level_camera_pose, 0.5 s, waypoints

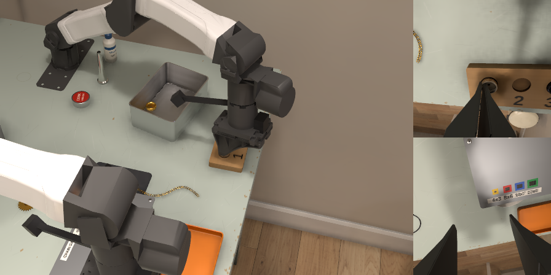R -137 771 397, 3 100 4, 26 -5 96, 75. L 55 866 757, 5 99 -15, 47 11 88, 3. Camera 897, 2 74 67, 100 -3 0
R466693349503600504526495596075 L514716439505599485547511588003

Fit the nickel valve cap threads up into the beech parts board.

L514718439505599485547511588002
